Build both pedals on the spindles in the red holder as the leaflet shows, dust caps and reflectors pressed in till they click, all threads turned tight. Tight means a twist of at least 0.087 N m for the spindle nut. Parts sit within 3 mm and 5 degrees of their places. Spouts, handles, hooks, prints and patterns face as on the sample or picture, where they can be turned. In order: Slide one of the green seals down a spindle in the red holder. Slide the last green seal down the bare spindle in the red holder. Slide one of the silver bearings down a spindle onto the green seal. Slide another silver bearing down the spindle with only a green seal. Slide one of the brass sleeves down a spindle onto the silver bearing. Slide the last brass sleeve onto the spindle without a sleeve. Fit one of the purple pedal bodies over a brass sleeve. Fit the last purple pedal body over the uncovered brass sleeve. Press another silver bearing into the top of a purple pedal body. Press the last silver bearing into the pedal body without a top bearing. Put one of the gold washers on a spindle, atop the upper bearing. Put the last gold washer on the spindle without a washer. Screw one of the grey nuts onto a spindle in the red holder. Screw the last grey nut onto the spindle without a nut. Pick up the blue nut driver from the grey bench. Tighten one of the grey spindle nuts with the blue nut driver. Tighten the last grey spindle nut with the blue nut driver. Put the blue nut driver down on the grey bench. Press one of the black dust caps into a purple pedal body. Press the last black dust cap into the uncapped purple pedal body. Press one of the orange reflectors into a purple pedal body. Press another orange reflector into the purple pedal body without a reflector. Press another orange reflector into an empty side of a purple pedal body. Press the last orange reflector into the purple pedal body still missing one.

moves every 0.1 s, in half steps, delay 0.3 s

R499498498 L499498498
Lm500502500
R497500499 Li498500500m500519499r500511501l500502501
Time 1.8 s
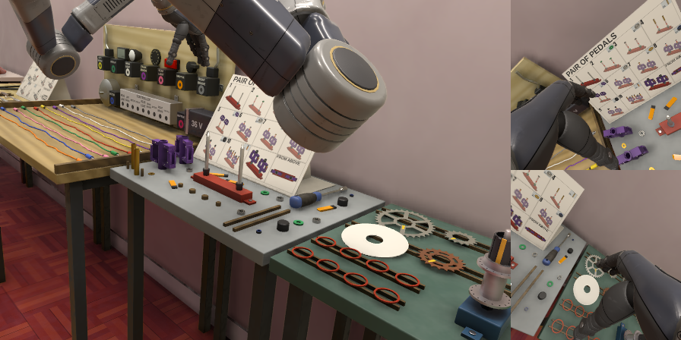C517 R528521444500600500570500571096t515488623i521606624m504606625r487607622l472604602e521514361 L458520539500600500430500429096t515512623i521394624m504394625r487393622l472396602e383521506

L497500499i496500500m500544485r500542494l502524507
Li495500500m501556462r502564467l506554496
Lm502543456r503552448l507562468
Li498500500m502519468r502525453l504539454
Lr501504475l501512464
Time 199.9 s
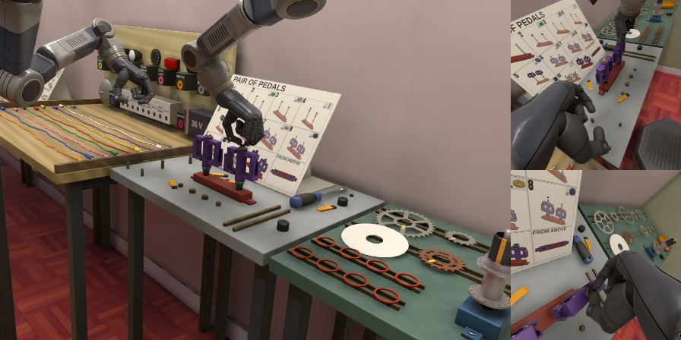C517 R499564496500600500592500460000t517535607i519555609m507545565r490542558l478541553e515481453 L421553538503588453400500494014t518473606i517433608m506456574r490460566l479461560e363539499

R496500500503524501500t500501499i500499499m500500501l500500501
Rt500499500i500501500m500500501
Rt500497500i500503500
R498500501500488500500t500495501i500504500
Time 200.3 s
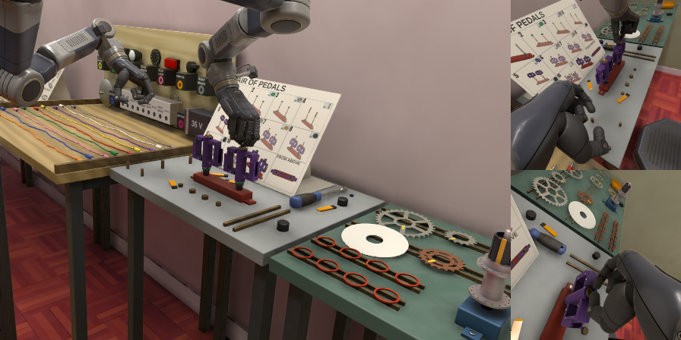C517 R499564496500600500561500421000t517535607i519555609m507545564r490542558l479541552e513485455 L421553538503588453400500494014t518473606i517433608m506456574r490460566l479461560e363539499

R500500500500464500500t500495500i499508500m500500502r500500502l500499501
R502500499502438499500t500499500m500499505r500498503l500500502e511476495
R504500498502416499500i499503499m500500506r500497504l500500503
R505498496500404500500t500501499m500500505r500498504l500500503e523460482
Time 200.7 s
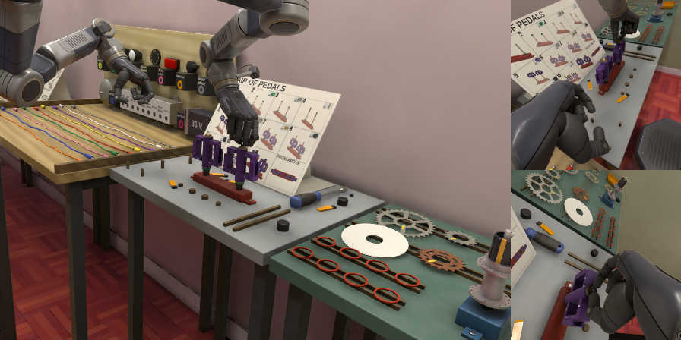C517 R498564496500600499566500425005t517531607i519558608m507545565r490542558l478541553e513484455 L421553538503588453400500494014t518473606i517433608m506456574r490460566l479461560e363539499

R503498497500400500500m500500504r500499503l501498503
R503498497500400500500r500500502l501498503e531452466
R502500499500400500500r500500502l501499503e532450461
R502500499500400500500
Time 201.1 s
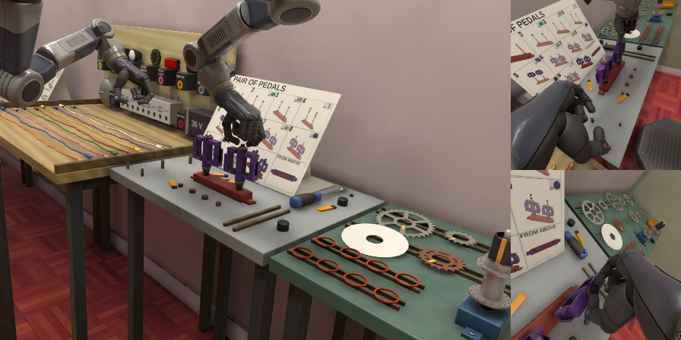C517 R499565496500600500598500480007t517531607i518563608m507544572r490539562l478541556e518476450 L421553538503588453400500494014t518473606i517433608m506456574r490460566l479461560e363539499

R501500497500402500500e544482424
R499498498501402502500r500501501e546490408
R501498502501400502500e531462427
R503498501502400499500e513440453
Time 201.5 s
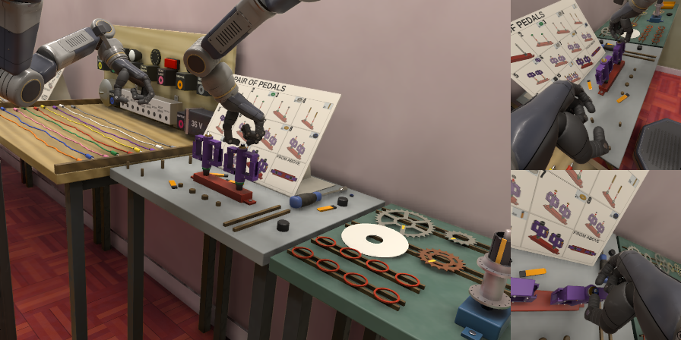C517 R499565497500600499584500554007t517531606i518563608m507544574r490539565l479539559e526468439 L421553538503588453400500494014t518473606i517433608m506456574r490460566l479461560e363539500

R501498502502400499500m499500501
R499498503501400502500
R502498504501402502500
R502498504501402502500
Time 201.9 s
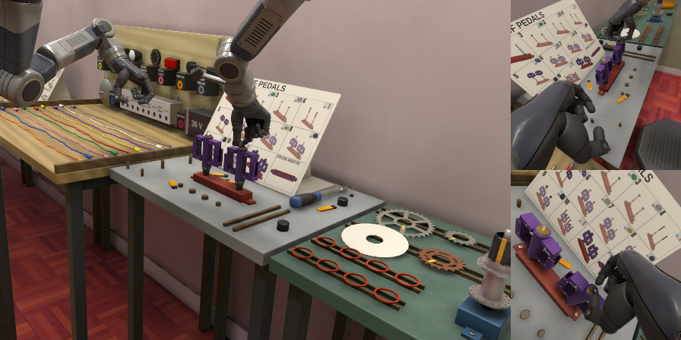C517 R499565497501600499524500597007t517531606i518563608m507544574r490540566l479539560e530458428 L421553538503588453400500494014t518473606i517433608m506456574r490460566l479461560e363539500

R498496505501400502500e489502531
R495496504501400502500e502536516
R497500499500400500500e508560510
R497500497500400500500e506580515
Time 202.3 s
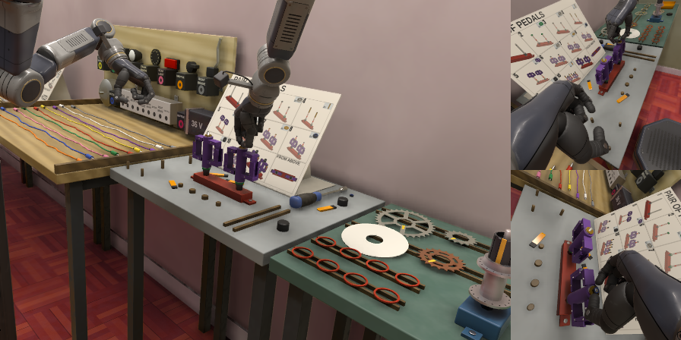C517 R499565497501600500450500587007t517531606i518563608m506544574r490540566l479539560e527452432 L421553538503588453400500494014t518473606i517433608m506456574r490460566l479461560e363539500

R498500494498400501500e496584528
R500500494497408499500t500505500i500495500
R498500496497424499500
R495498498498446501500
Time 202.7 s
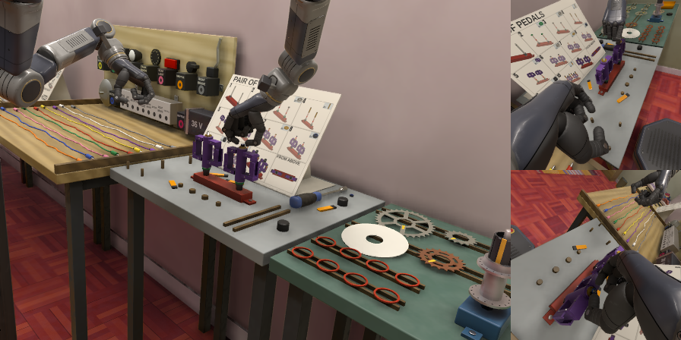C517 R498565498500600501404500528007t517531606i518563608m506544574r490540566l479539560e527467435 L421553538503588453400500494014t518473606i517433608m506456574r490460566l479461560e363539500

Ri500495500
R498498496500494500500t500497500i500495500
R498498496i501495500
Rt501501499i501497498
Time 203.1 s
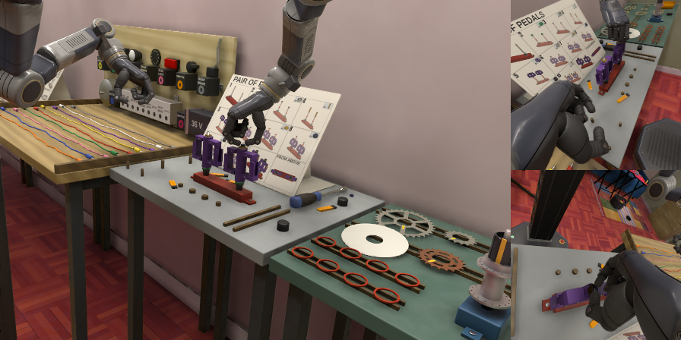C517 R498565498500600500402500479001t517535606i518558608m506544574r490540566l479539560e523471444 L421553538503588453400500494014t518473606i517433608m506456574r490460566l479461560e363539500

Rt501504498i501497497m500500499r500500499l500500499
Ri500496497m500500498r500500498l500500498
Rt500504498m500500497
R501500497500514500500t500505498i501495498r500501498l500500498e510514483
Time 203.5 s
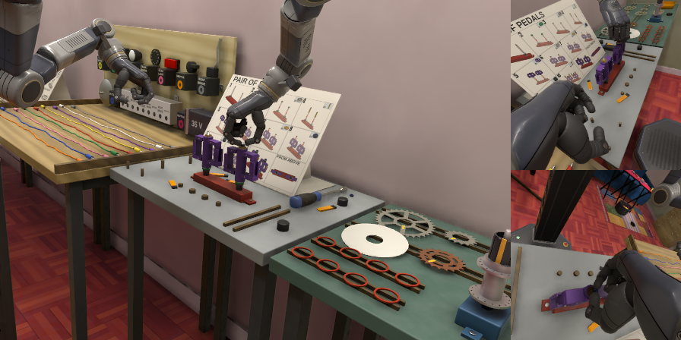C517 R498565497500600500402500478000t518534606i519555608m506544574r490540565l479539559e523471444 L421553538503588453400500494014t518473606i517433608m506456574r490460566l479461560e363539500

R501500497500538500500m500500498
R501500497502564499500t500506498i501494497m500500498r500501498l500500498e533500437
R501500497502586499500t501507497i501493496
R503500497500598500500
R503500497500600500500t502508496i502492496m500500499
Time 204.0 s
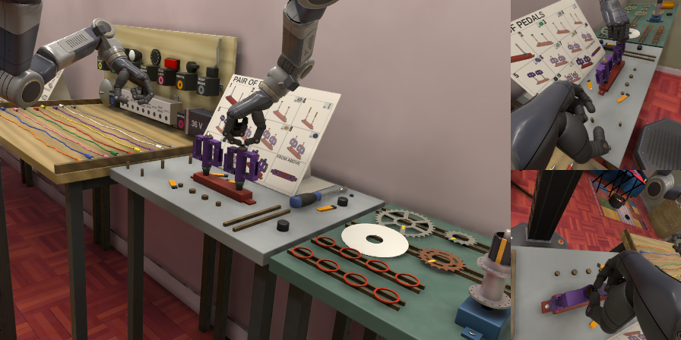C517 R498565498500600500400500498000t517535606i519555608m506544571r490541563l479539557e527471436 L421553538503588453400500494014t518473606i517433608m506456574r490460566l479461560e363539500

R503500497501600502500
R500500496501602502500t502510495i502490495m500500499r500500499l500501499
R500500494500588500500
R498500494500564500500
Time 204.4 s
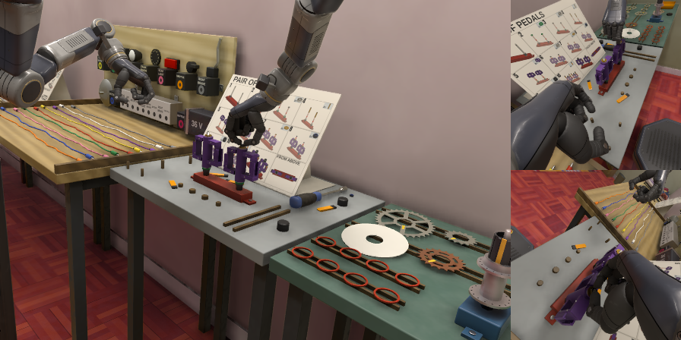C517 R499565498501600500423501564000t517535606i519555608m506544569r490541562l478539556e532464424 L421553538503588453400500494014t518473606i517433608m506456574r490460566l479461560e363539500

R496502495500550500500t501511494i499489493m500500499r500500499
R496500495500546500500t502512493e479474539
R496500495500546500500
R497500497500562500500t503514492i500487492m500500499r499501499l501500499e489504526
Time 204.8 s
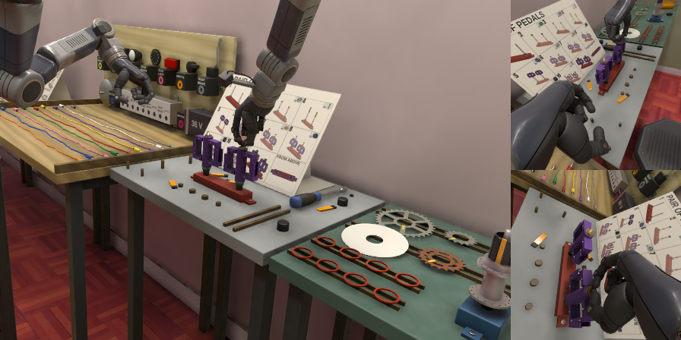C517 R500565498500600500472500596000t517535606i522555608m506544569r490541561l478540555e527451431 L421553538503588453400500494014t518473606i517433608m506456574r490460566l479461560e363539500

R497500497500582500500e503532512
R496502495499594498500t503516491i501486491m500500499e516568502
R498502494497600499500
R498502494498602501500t503518490i503485490m500501499r500500499l500500499
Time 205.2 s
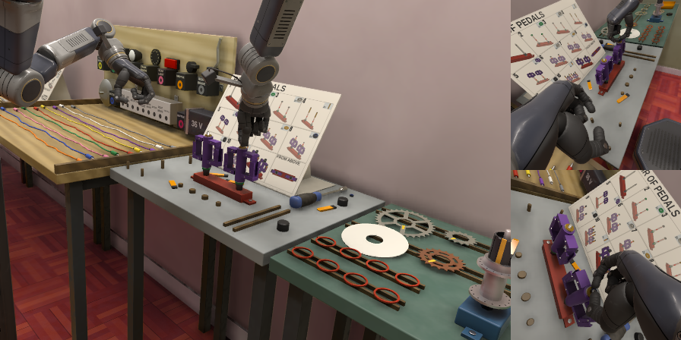C517 R500564498499600501516499599000t517535607i520555608m506544568r490542560l479540554e526452434 L421553538503588453400500494014t518473606i517433608m506456574r490460566l479461560e363539499

R496502495498600501500e476562553
R496502495498600501500t503519489i503484489m500500499l500501499
R494504496500600500500t503519488i503483488m500500499r500500499e465558553
R495504498500602500500
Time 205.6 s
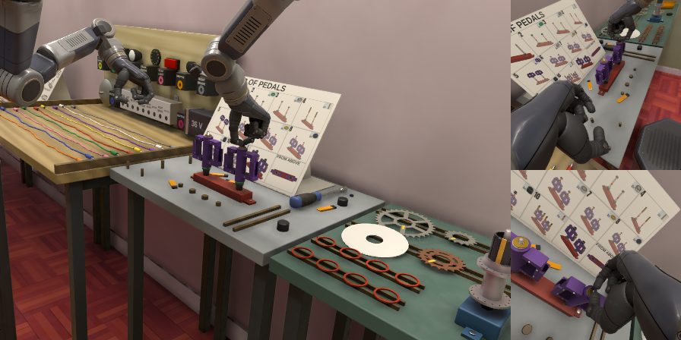C517 R500564497500600501579499561000t517535607i519555609m506544566r490542559l478540554e525467441 L421553538503588453400500494014t518473606i517433608m506456574r490460566l479461560e363539500

R493504499501602502500t504520487i503482487m500500499r500501499e465550540
R493504499501600502500
R494504500501600502500t504521486i504481486m500500499l500500499e468542528
R494502500499588503500
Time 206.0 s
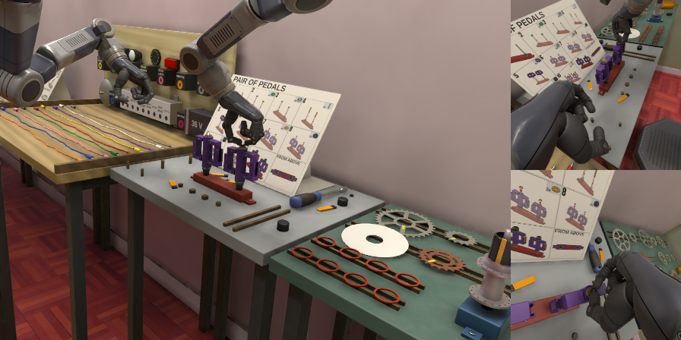C517 R499564496501600500599499490000t517535607i519555609m506544565r490542558l478541553e518478450 L421553538503588453400500494014t518473606i517433608m506456574r490460566l479461560e363539500

R496502500500570500500t503519488i503483488r500500499
R496502500500542500500t501509496i501492496
R496500500t500499500i500501500r500500501l500500501
R496500500501502502500t500498500i500502500r500500501
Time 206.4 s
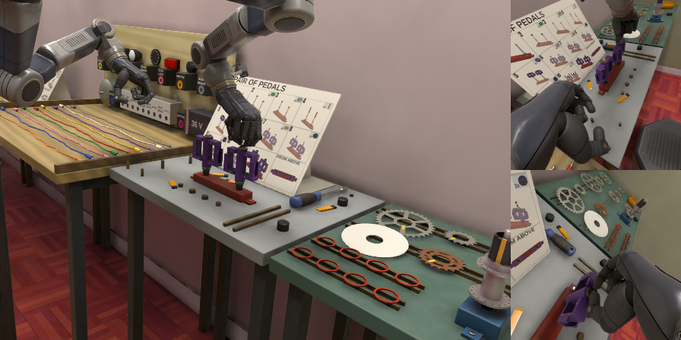C517 R499564496500600500570500429000t517535607i519555609m506544564r490543558l478541552e513486454 L421553538503588453400500494014t518473606i517433608m506456574r490460566l479461560e363539499

R497500499501498502500t500496500i500503500
R497500499500480500500t500495500i500504500
R499500498500454500500i499508499m500499504r500500502l500500502e506482500
R503500497500428500500t500499499i499506499m500500506
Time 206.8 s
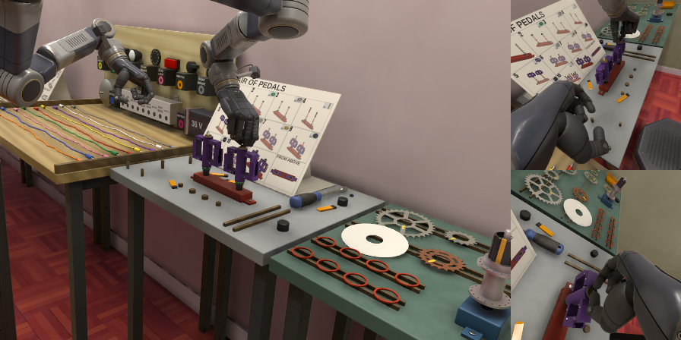C517 R498564496500600500561500421001t517534607i519556609m506544564r490542558l478541553e513487454 L421553538503588453400500494014t518473606i517433608m506456574r490460566l479461560e363539499

R505500496500410500500i499503499m500499507r500497504l501498503e524460484
R503500497500402500500m500500506r500498504l501499503
R503498497500400500500t500501500i500499500m500499503r500500503e532456467
R502498499500400500500m500500502r500501503l500500502e532450463
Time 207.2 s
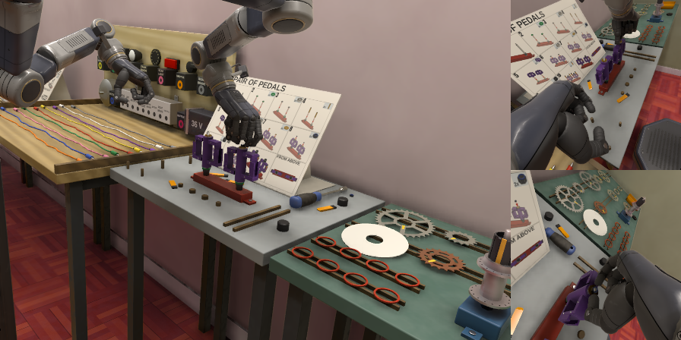C517 R499565496500600500588500452008t517530607i518563608m506544569r490542560l478541555e516481452 L421553538503588453400500494014t518473606i517433608m506456574r490460566l479461560e363539500

R502500499500402500500r500500502l500500502
R501500497501402502500m500501501
R501500497501400502500r500499501e542472422
R500498500500400500500l501499501e540488412
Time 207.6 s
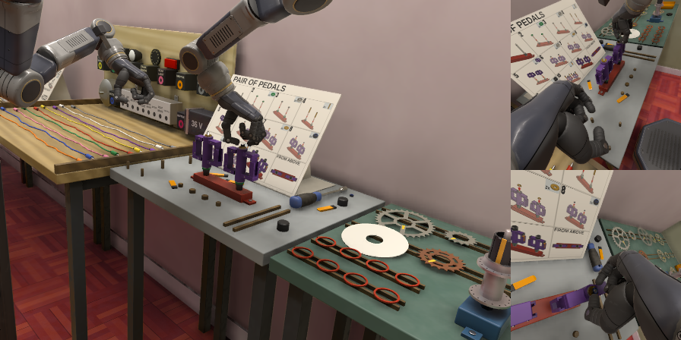C517 R499565497500600499597500526007t517531606i518563608m506543573r490541564l478540558e523471444 L421553538503588453400500494014t518473606i517433608m506456574r490460566l479461560e363539500

R501498502502400499500r500500501e525464434
R501500502503400501500e507436465
R501498502501400502500
R499498503501402502500
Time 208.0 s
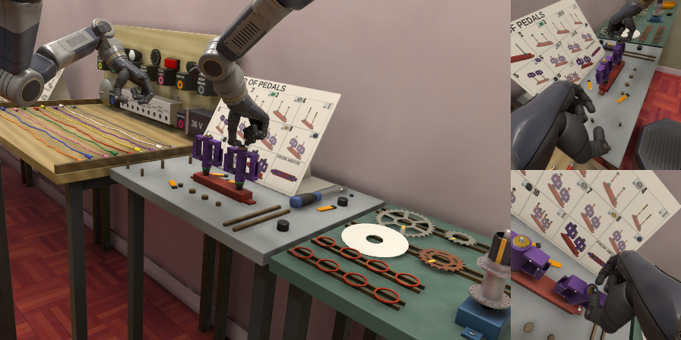C517 R499565497501600499552501585007t517532606i518563608m506544574r490540566l478539559e530464429 L421553538503588453400500494014t518473606i517433608m506456574r490460566l479461560e363539500

R502498504501402502500
R500496504501400502500
R498496505501400502500e491510530
R494498502501400502500e505546513
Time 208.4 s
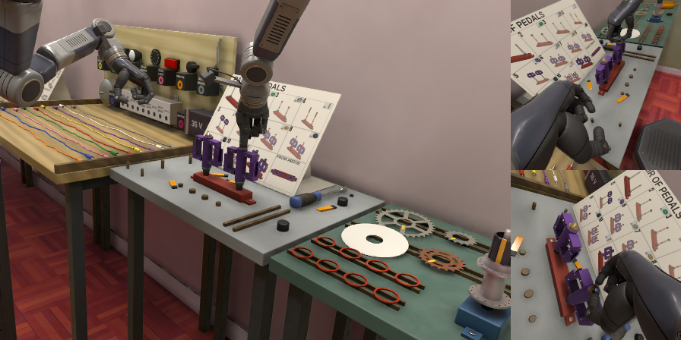C517 R499565497501600500479500598007t517532606i518563608m506544574r490540566l479539560e528452430 L421553538503588453400500494014t518473606i517433608m506456574r490460566l479461560e363539500

R497500497500400500500e510570509
R498498494500400500500e505584517
R498500494498402501500t500502500i500497500e494586528
R498500494497414499500t501505500i501495500e481566542 Le500500504
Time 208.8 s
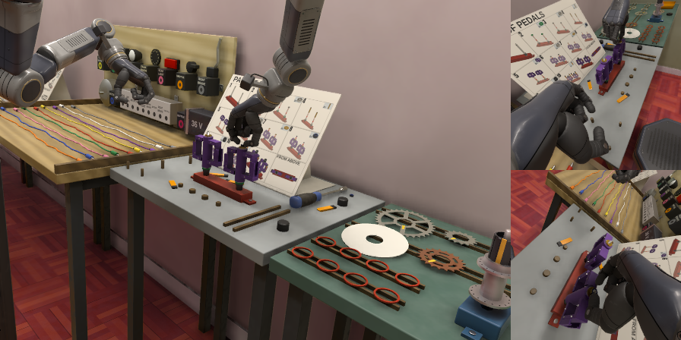C517 R499565498500600501417500556007t517532606i518563608m506544574r490540566l479539560e527459434 L421553538503588453400500494014t518473606i517433608m506456574r490460566l479461560e363539500

R497500497497432499500i501495500
R497498497500458500500t500503500i501495500
R497498497500484500500i501495500
Rt499496500i500495500
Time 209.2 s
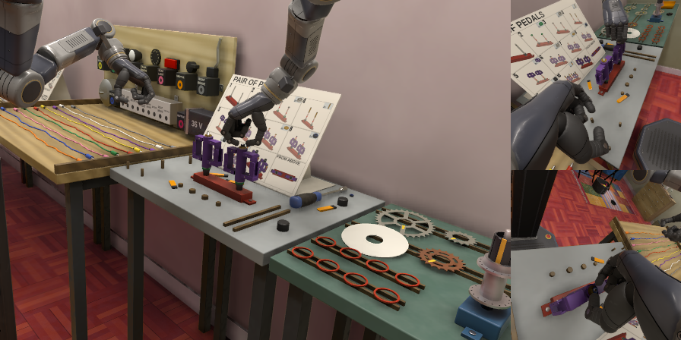C517 R499565498500600500400500491002t518534607i518560608m506544574r490540566l479539560e524472441 L421553538503588453400500494014t518473606i517433608m506456574r490460566l479461560e363539500

Rt500501498i500496498r500500499l500500499
Rm500500498r500500498
Rt501505498i501496497l500500498
Rm500500498r500500498
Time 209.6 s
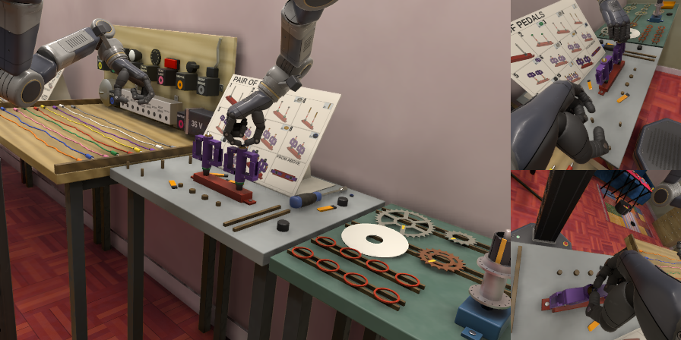C517 R498565498500600500402500478001t517534607i519556609m506544574r490540566l479539560e523473443 L421553538503588453400500494014t518473606i517433608m506456574r490460566l479461560e363539500

Rt500505498i501495497m500500498r500500498l500501498
R501500497500510500500t500506498i501494497m500500497r500501498
R501500497500532500500t501506497m500500497r500500497l501501498
R501500497500558500500t501507497i501493496m500500497r500500497l501501498
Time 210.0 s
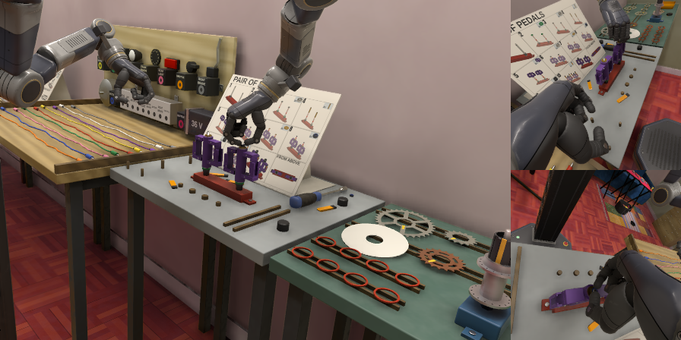C517 R498565498500600500402500478000t518535606i519555608m506544572r490540564l479539557e523473443 L421553538503588453400500494014t518473606i517433608m506456574r490460566l479461560e363539500

R501500497500582500500i501492496m500500497r500501497l500500498
R503500497500596500500t501509496
R503502497502600499500i502491495m500500499l500500499
R500502496502600499500t502510495
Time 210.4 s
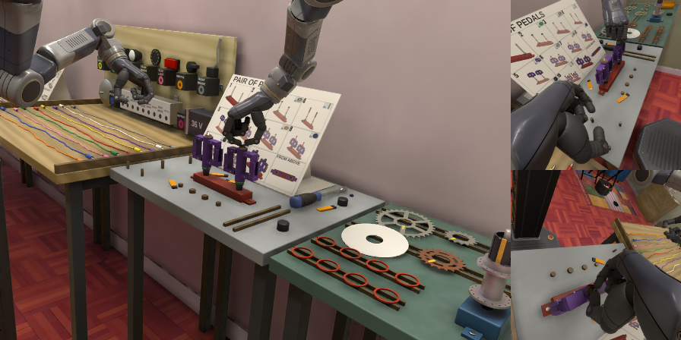C517 R499565498500600499402501519000t517535606i519555608m506544568r490541560l479540555e528470434 L421553538503588453400500494014t518473606i517433608m506456574r490460566l479461560e363539500

R500502496501602502500i502490494
R500502496501592502500t502511494i502489494
R498500494500570500500t502512494
R498500494500554500500i502488493
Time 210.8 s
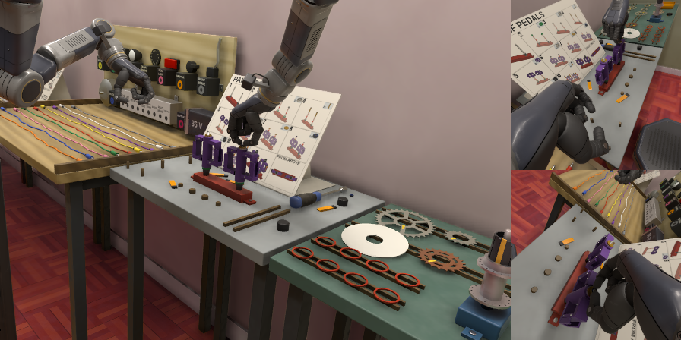C517 R499565498500600500442500582000t517535606i519555608m506544567r490542559l479540554e531460424 L421553538503588453400500494014t518473606i517433608m506456574r490460566l479461560e363539500

R498500496500546500500t503513493i503488492e477472540
R497500497500548500500e484488530
R497500497500564500500t503514491i501487491e488500529
R497500497500584500500e496524523
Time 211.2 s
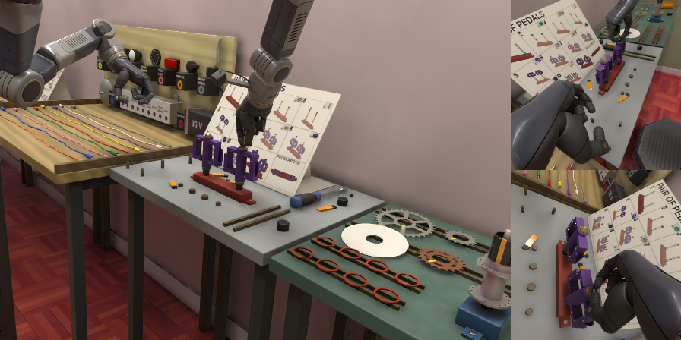C517 R500565498500600500484500599000t517535607i520555608m506544567r490542559l479540554e526450432 L421553538503588453400500494014t518473606i517433608m506456574r490460566l479461560e363539500

R497502497500594500500t502516491i503486491m500500499e513562505
R496502495498598501500
R496502495498600501500t503517490i503485490r500500499l500500499
R494502496497600499500
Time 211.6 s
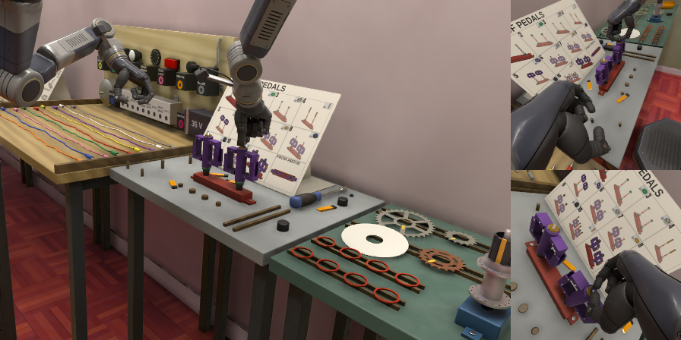C517 R500565497500600501542499591000t517535607i519555608m506544567r490542559l479540554e526456435 L421553538503588453400500494014t518473606i517433608m506456574r490460566l479461560e363539499

R494502496500600500500t503518489i503484489e471558555
R495502498500600500500
R493502499500602500500t503519488i504483488m500501499r499501499l500501499e465554547
R493502499501602502500e465550540
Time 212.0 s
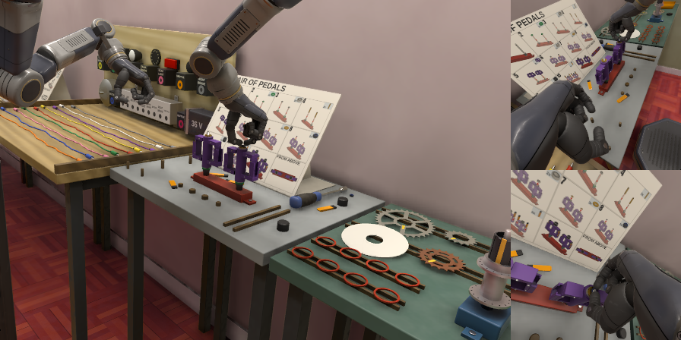C517 R500565496500600500593500537000t517535607i519555609m507544566r490542558l478540553e523469444 L421553538503588453400500494014t518473606i517433608m506456574r490460566l479461560e363539500

R494502500501600502500t504520487i504482487
R494502500500600500500e468544528
R494502500500588500500t504521486i505481486m500500499r500500499
R496502502501570502500t503519488i504483488
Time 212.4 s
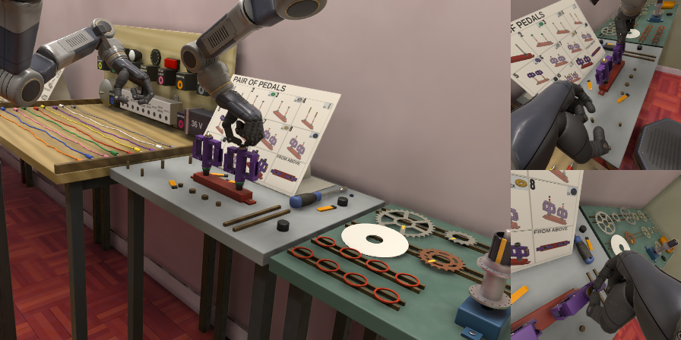C517 R499565496500600500593500462000t517535607i519555609m507545565r490542558l478541552e516480452 L421553538503588453400500494014t518473606i517433608m506456574r490460566l479461560e363539499

R496500502501542502500t501508496i501492496
Rt501499500i500501500m500500501r500500501
Rt501498500i500502500m500500501
Rt501496501i500503500
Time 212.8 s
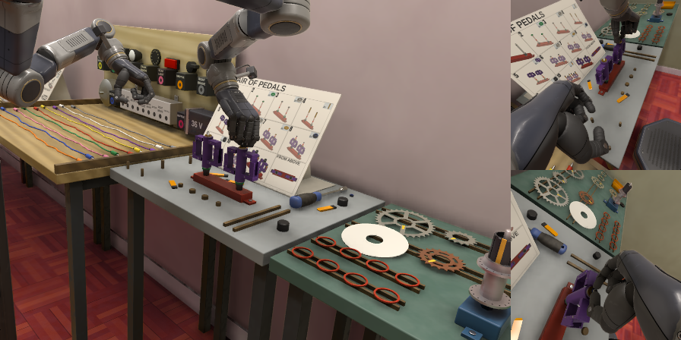C517 R499565496500600499562499421000t516535607i519555609m507545564r490542557l478541552e513486455 L421553538503588453400500494014t518473606i517433608m506456574r490460566l479461560e363539500

R498500501500480500500t500495501i499504500e501488502
R501500497500454500500t500497500i499507500m500499503r500500502l500500502
R503500497502428499500t500499499i499507499m500499505l501497503
R503500497500410500500i500503499m500499507r500497504l501498504e522464485
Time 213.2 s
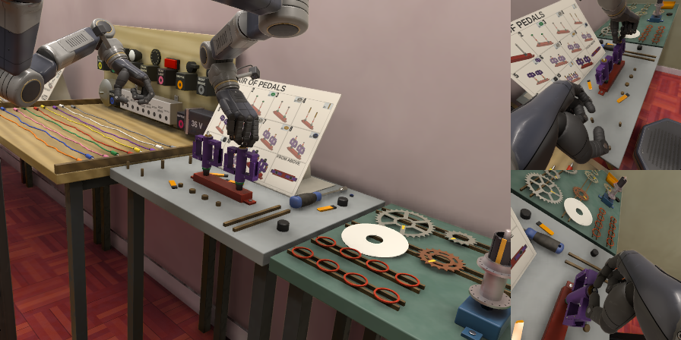C517 R498565496500600500565500424005t517532607i518558609m507545565r490542558l478541552e512485455 L421553538503588453400500494014t518473606i517433608m506456574r490460566l479461560e363539500

R503498497500402500500t500501499m500500506r500498504l500499502
R503498497500400500500r500498504l500500502e531450470
R502498499500400500500i500499500l500500502
R502500499500400500500m500500501r500500502e532452457
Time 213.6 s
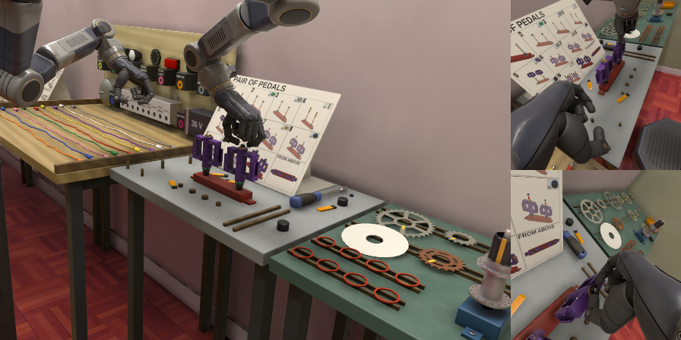C517 R499565496500600500598500478008t517531606i518564608m507544572r490540562l478539556e517478451 L421553538503588453400500494014t518473606i517433608m506456574r490460566l479461560e363539499

R501500497501400502500r500500502l501500502e539468437
R501500497501402502500e543484420
R502498499500402500500r500501501
R501498502502400499500l500500501e521454442
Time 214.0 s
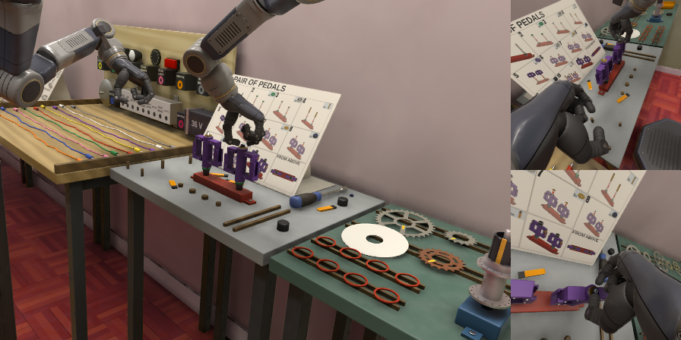C517 R499565497500600499585500552007t517532606i518563608m507544574r490540565l478539558e525469441 L421553538503588453400500494014t518473606i517433608m506456574r490460566l479461560e363539500

R499498503503400501500
R499498503501400502500
R502498504501400502500
R502498504501400502500
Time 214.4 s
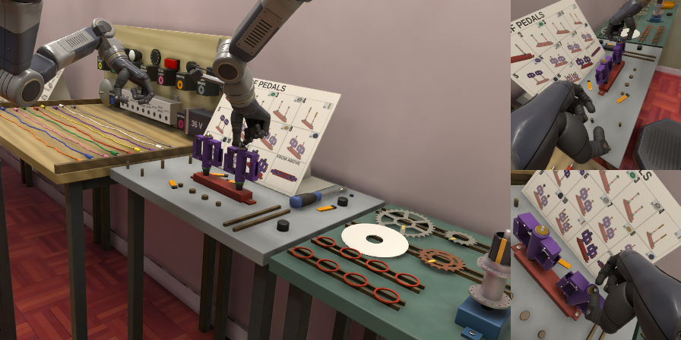C517 R499565497501600500526500597007t517532606i518563608m507544574r490540566l478539559e530460428 L421553538503588453400500494014t518473606i517433608m506456574r490460566l479461560e363539500

R500498504501402502500e483482533
R497496503501402502500e493512525
R496498500500400500500e505542511
R497498497500400500500e509572511
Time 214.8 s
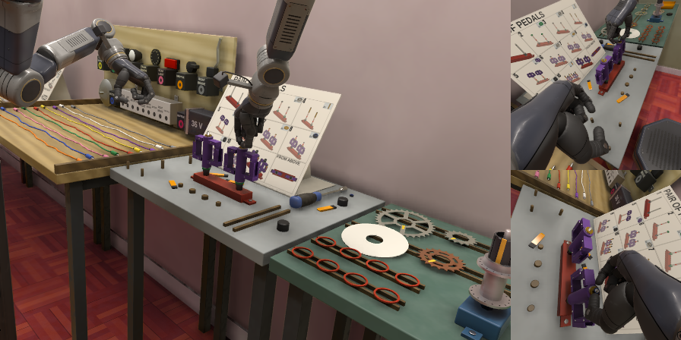C517 R499565498500600500452500588007t517532606i518563608m507544574r490540566l478539560e527452432 L421553538503588453400500494014t518473606i517433608m506456574r490460566l479461560e363539500

R498500496498400501500e503584518
R498502496498400501500t500502500i500497500e489578537
R498500496500414500500t500505500i500495500
R496498495500432500500i501495500
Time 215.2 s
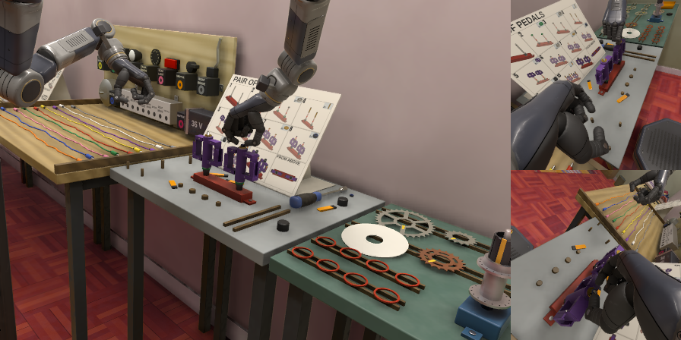C517 R499565498500600501405500530007t517532606i518563608m507544574r490540566l478539560e528465434 L421553538503588453400500494014t518473606i517433608m506456574r490460566l479461560e363539500

R496498495497458499500i501495500
Ri501495500
R498500496500498500500t500496500i500495500
Rt501503497i501495496r500500499l501500499
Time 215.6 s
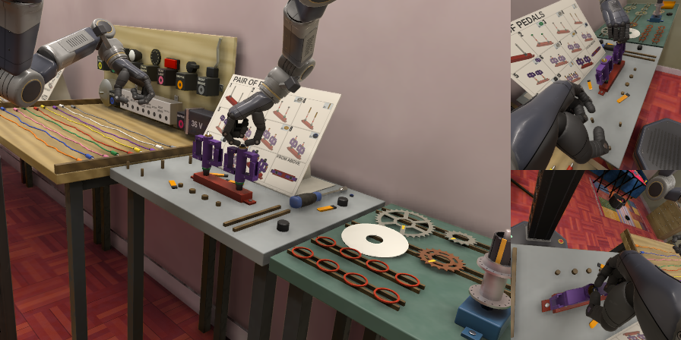C517 R499565498500600500402500479000t517536606i519558608m507544574r490540566l478539560e523471444 L421553538503588453400500494014t518473606i517433608m506456574r490460566l479461560e363539499

R499500498t502513492i502488491m500500497r500500497l501500497
Rt503521487i504482485
R501500497500502500500i504481485m500500497r500500497
R500500496500520500500t503522487i503479485m500500497r500500497l501500498e514510475
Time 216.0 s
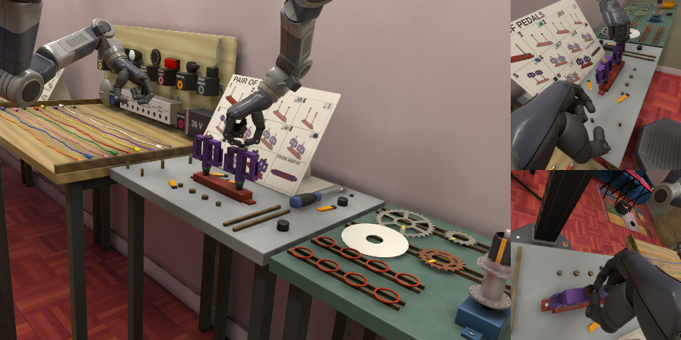C517 R498565498500600500402500478000t518535606i519555608m507544573r490540565l479539558e523471444 L421553538503588453400500494014t518473606i517433608m506456574r490460566l479461560e363539499

R501500497500546500500t503522486m500500497l501501498
R502500499500574500500m500500497r500500497l500500498
R502502499500592500500m500500497r500500497l500500498
R504502498502602499500
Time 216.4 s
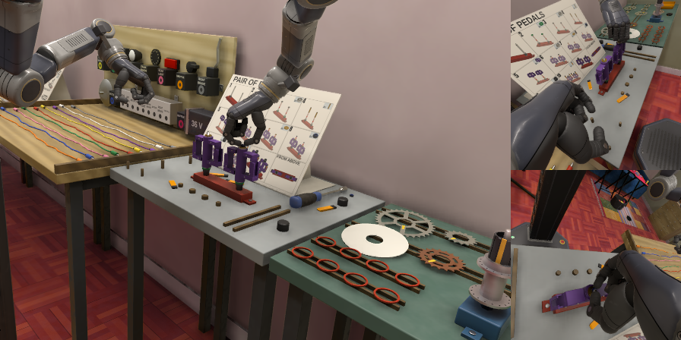C517 R498565497500600500400500495000t516535606i519556608m507544569r490540561l479540555e526472439 L421553538503588453400500494014t518473606i517433608m506456574r490460566l479461560e363538499

R504502498502604499500i505479484m500500497r500501497l500501498
R503502497500604500500
R501502497501602502500
R501502497501590502500t505522485m500501498r500501499l500501499
